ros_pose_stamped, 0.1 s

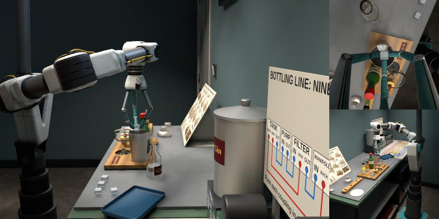R 481 -95 183, -1 0 -100, -96 29 0, 16, tips 0 -17 199, 14 9 199, -8 5 197. Base. Camera 615 -1276 481, -2 98 -19, 100 2 -2
pose: {position: {x: 0.4806, y: -0.0949, z: 0.1833}, orientation: {x: 0.598, y: -0.802, z: 0.000, w: 0.004}}
gripper: {position: 0.0157}
thumb: {thumb_x: 0.0000, thumb_y: -0.0167, thumb_z: 0.1989}
index: {index_x: 0.0141, index_y: 0.0094, index_z: 0.1995}
middle: {middle_x: -0.0078, middle_y: 0.0047, middle_z: 0.1969}
base: {forward: 0.0000, left: 0.0000, turn_left: 0.000}

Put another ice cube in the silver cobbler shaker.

pose: {position: {x: 0.4846, y: -0.0793, z: 0.1612}, orientation: {x: 0.598, y: -0.802, z: -0.001, w: 0.001}}
gripper: {position: 0.0009}
thumb: {thumb_x: 0.0000, thumb_y: -0.0087, thumb_z: 0.1969}
index: {index_x: 0.0061, index_y: -0.0016, index_z: 0.1955}
middle: {middle_x: -0.0065, middle_y: 0.0041, middle_z: 0.1959}
base: {forward: -0.0001, left: -0.0002, turn_left: 0.000}
